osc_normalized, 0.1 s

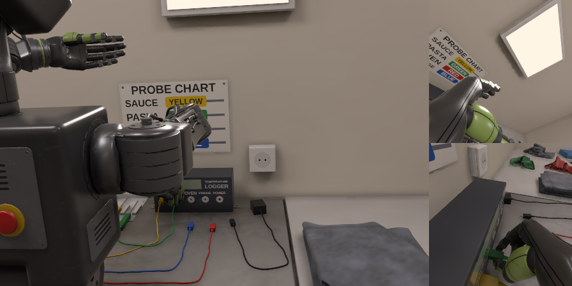R 613 -117 852, 51 -5 -86, -9 -100 0, 1, tips 13 39 122, 17 64 127, 7 45 62, -10 43 56, -22 42 51. L 364 -62 1338, 5 -99 9, -100 -4 9, 96, tips 15 12 123, 21 -106 124, 4 -106 125, -13 -107 122, -28 -104 102. Base. Camera -532 -387 1325, 96 11 -25, 10 -99 -5

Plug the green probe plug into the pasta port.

[-0.019, -0.006, 0.031, 0.000, 0.000, 0.000, 0.91, -0.002, -0.015, 0.000, -0.001, 0.017, -0.002, 0.000, 0.000, 0.000, 0.000, 0.000, 0.000, 0.000, 0.000, 0.000, 0.000, 0.000, 0.000, 0.000, 0.000, 0.000, -1.00, 0.000, 0.000, 0.000, 0.000, 0.000, 0.000, 0.000, 0.000, 0.000, 0.000, 0.000, 0.000, 0.000, 0.000, 0.000, -0.002, 0.000, -0.001]
